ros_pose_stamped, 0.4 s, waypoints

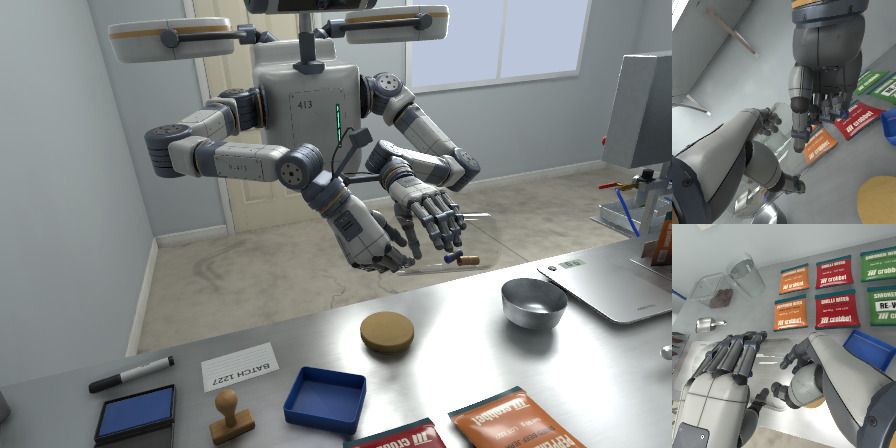R 524 23 192, -23 76 -61, 91 -7 -42, 13, tips 16 27 124, 16 66 125, 6 44 75, -10 40 66, -21 39 60. L 530 62 190, 56 8 -82, -83 5 -56, 94, tips 15 4 124, 20 -108 120, 4 -102 126, -12 -103 123, -28 -105 101. Camera 1068 -239 526, -88 24 -42, 29 96 -6
right_pose: {position: {x: 0.5242, y: 0.0231, z: 0.1917}, orientation: {x: -0.713, y: -0.546, z: -0.155, w: 0.411}}
right_gripper: {position: 0.0126}
right_thumb: {thumb_x: 0.0155, thumb_y: 0.0274, thumb_z: 0.1238}
right_index: {index_x: 0.0156, index_y: 0.0662, index_z: 0.1251}
right_middle: {middle_x: 0.0060, middle_y: 0.0440, middle_z: 0.0746}
right_ring: {ring_x: -0.0096, ring_y: 0.0402, ring_z: 0.0658}
right_little: {little_x: -0.0210, little_y: 0.0391, little_z: 0.0599}
left_pose: {position: {x: 0.5298, y: 0.0624, z: 0.1899}, orientation: {x: -0.665, y: 0.685, z: -0.176, w: 0.240}}
left_gripper: {position: 0.0943}
left_thumb: {thumb_x: 0.0152, thumb_y: 0.0042, thumb_z: 0.1242}
left_index: {index_x: 0.0203, index_y: -0.1082, index_z: 0.1196}
left_middle: {middle_x: 0.0040, middle_y: -0.1019, middle_z: 0.1264}
left_ring: {ring_x: -0.0123, ring_y: -0.1027, ring_z: 0.1231}
left_little: {little_x: -0.0280, little_y: -0.1048, little_z: 0.1012}

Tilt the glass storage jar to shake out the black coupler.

right_pose: {position: {x: 0.5254, y: 0.0199, z: 0.1886}, orientation: {x: -0.682, y: -0.547, z: -0.250, w: 0.417}}
right_gripper: {position: 0.0131}
right_thumb: {thumb_x: 0.0156, thumb_y: 0.0270, thumb_z: 0.1238}
right_index: {index_x: 0.0154, index_y: 0.0667, index_z: 0.1251}
right_middle: {middle_x: 0.0061, middle_y: 0.0437, middle_z: 0.0738}
right_ring: {ring_x: -0.0097, ring_y: 0.0401, ring_z: 0.0656}
right_little: {little_x: -0.0208, little_y: 0.0391, little_z: 0.0600}
left_pose: {position: {x: 0.5290, y: 0.0623, z: 0.1920}, orientation: {x: -0.663, y: 0.685, z: -0.174, w: 0.246}}
left_gripper: {position: 0.0792}
left_thumb: {thumb_x: 0.0130, thumb_y: -0.0279, thumb_z: 0.1251}
left_index: {index_x: 0.0207, index_y: -0.1022, index_z: 0.1214}
left_middle: {middle_x: 0.0050, middle_y: -0.0809, middle_z: 0.1264}
left_ring: {ring_x: -0.0115, ring_y: -0.0984, ring_z: 0.1240}
